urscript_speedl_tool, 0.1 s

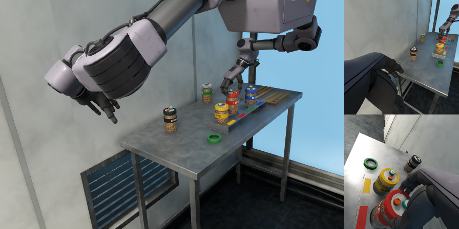R 279 529 1476, 1 100 -3, -95 -1 -32, 57, tips 12 11 124, 24 83 125, 5 84 125, -12 43 56, -28 40 51. L -212 366 896, 49 87 10, 16 2 -99, 86, tips 15 4 124, 25 -97 126, 5 -97 126, -15 -98 122, -38 -95 107. Base. Camera 687, -3 39 92, 100 7 0

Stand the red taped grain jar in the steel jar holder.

speedl(in_tool([-0.002, 0.000, 0.047, 0.00, 0.00, 0.00]), a=5) # right
rq_move(143) # right
set_thumb([0.000, 0.000, 0.000]) # right
set_index([0.000, 0.000, 0.000]) # right
set_middle([0.000, 0.000, 0.000]) # right
set_ring([0.000, 0.000, 0.000]) # right
set_little([0.000, 0.000, 0.000]) # right
speedl(in_tool([0.000, 0.000, 0.000, 0.00, 0.00, 0.00]), a=5) # left
rq_move(25) # left
set_thumb([0.000, 0.000, 0.000]) # left
set_index([0.000, 0.000, 0.000]) # left
set_middle([0.000, 0.000, 0.000]) # left
set_ring([0.000, 0.000, 0.000]) # left
set_little([0.000, 0.000, 0.000]) # left
set_base([0.000, 0.000, 0.00])
